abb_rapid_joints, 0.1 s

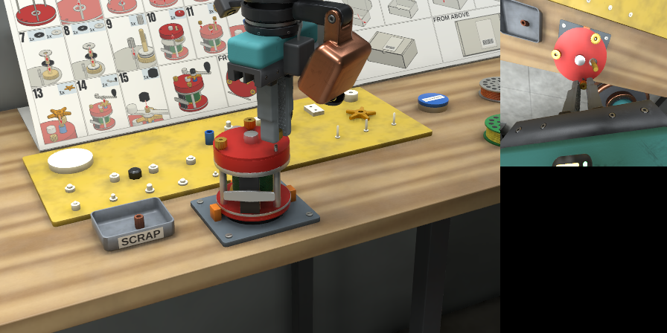R joints -32 -2 107 0 75 -157, 544 298 132, 0 0 -100, 15 -99 0, 14. Base. Camera -62 898 515, 66 -60 -45, -69 -73 -3
MoveAbsJ [-31.7,-1.9,107.0,-0.1,75.1,-156.8], vmax, fine, tool0;
g_MoveTo 13.7;
Set_base [0.0,0.0,0.0];

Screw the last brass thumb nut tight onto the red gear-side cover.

MoveAbsJ [-31.8,-1.9,107.1,-0.1,74.9,-156.6], vmax, fine, tool0;
g_MoveTo 9.1;
Set_base [-0.1,0.1,0.0];
